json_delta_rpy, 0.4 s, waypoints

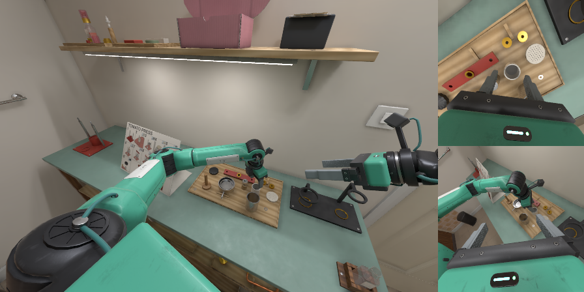R 510 -16 385, 13 81 -58, 91 -33 -25, 110. L 638 170 95, 18 -11 -98, -53 -85 0, 59. Base. Camera 129 49 660, 67 46 -58, 56 -83 0

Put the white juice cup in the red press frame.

{"right": {"position": {"x": -0.2, "y": 0.1, "z": 0.0}}, "left": {"position": {"x": 2.3, "y": -5.9, "z": -56.0}, "rotation": {"roll": 0.0, "pitch": -0.2, "yaw": 0.1}}, "base": {"forward": 0.1, "left": 0.0, "turn_left": 0.0}}
